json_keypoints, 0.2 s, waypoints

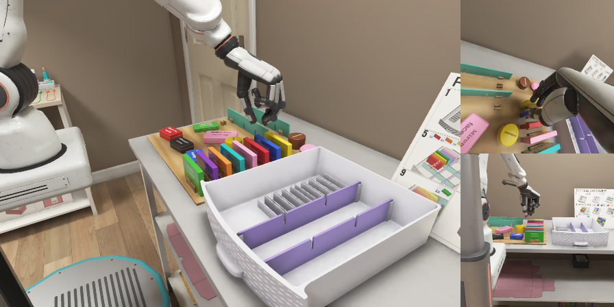R 635 -186 126, -3 -2 -100, 85 -52 -2, 13, tips 22 49 177, 34 83 178, 9 83 178, -14 57 94, -30 55 84. Base. Camera 214 -832 406, 40 80 -45, 88 -47 -5
{"arm": {"points": [638.2, -183.9, 245.5, 620.7, -177.5, 125.9, 648.5, -194.5, 125.3], "thumb": [21.6, 49.5, 176.7], "index": [33.7, 83.4, 178.0], "middle": [8.9, 83.3, 177.5], "ring": [-14.2, 56.9, 93.8], "little": [-30.1, 55.4, 84.4]}, "base": [0.0, 0.0, 0.000]}

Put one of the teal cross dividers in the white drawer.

{"arm": {"points": [664.3, -124.1, 241.6, 645.1, -118.5, 122.1, 676.1, -129.0, 121.1], "thumb": [21.5, 49.5, 176.7], "index": [33.8, 83.9, 178.1], "middle": [8.9, 83.2, 177.5], "ring": [-14.3, 56.9, 93.7], "little": [-29.6, 56.1, 84.2]}}
